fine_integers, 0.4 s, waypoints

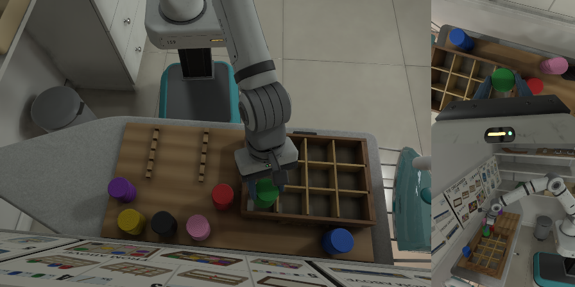R 734 207 1023, 38 10 -92, 24 -97 0, 51. Base. Camera 892 113 1649, -39 -2 -92, 3 100 -3
73375,20698,102297,-30089,-3658,-6053,5083,0,0,0

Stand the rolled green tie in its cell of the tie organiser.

73269,20537,100145,-30088,-3656,-6058,4463,18,0,0
